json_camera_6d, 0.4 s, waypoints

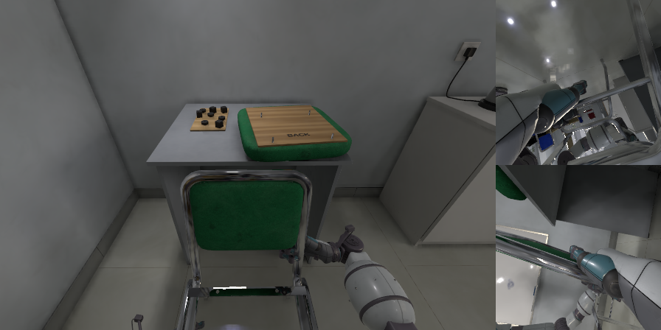R 138 298 635, -60 15 -78, -80 -16 58, 0, tips 83 118 98, 32 72 109, 7 65 99. L -162 538 671, 78 -61 -16, -62 -70 -37, 0, tips 83 -118 98, 32 -65 97, 7 -63 95. Base. Head 0 35. Camera 1138, 0 -81 -58
{"right": {"position": [0.138, 0.298, 0.635], "rotation": [0.035, -0.975, -0.218, -0.799, -0.159, 0.581], "gripper": 0.000, "thumb": [0.083, 0.118, 0.098], "index": [0.032, 0.072, 0.109], "middle": [0.007, 0.065, 0.099]}, "left": {"position": [-0.162, 0.538, 0.671], "rotation": [-0.110, -0.384, 0.917, -0.617, -0.696, -0.366], "gripper": 0.000, "thumb": [0.083, -0.118, 0.098], "index": [0.032, -0.065, 0.097], "middle": [0.007, -0.063, 0.095]}, "base": [0.000, 0.000, 0.000], "head": [0.001, 0.619]}

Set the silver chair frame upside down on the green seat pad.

{"right": {"position": [0.142, 0.295, 0.635], "rotation": [0.035, -0.975, -0.218, -0.798, -0.159, 0.582], "gripper": 0.000, "thumb": [0.074, 0.122, 0.097], "index": [0.033, 0.067, 0.100], "middle": [0.007, 0.063, 0.093]}, "left": {"position": [-0.166, 0.541, 0.671], "rotation": [-0.113, -0.385, 0.916, -0.611, -0.700, -0.370], "gripper": 0.000, "thumb": [0.077, -0.121, 0.098], "index": [0.032, -0.064, 0.092], "middle": [0.007, -0.061, 0.088]}, "base": [0.000, 0.000, 0.000], "head": [0.001, 0.619]}
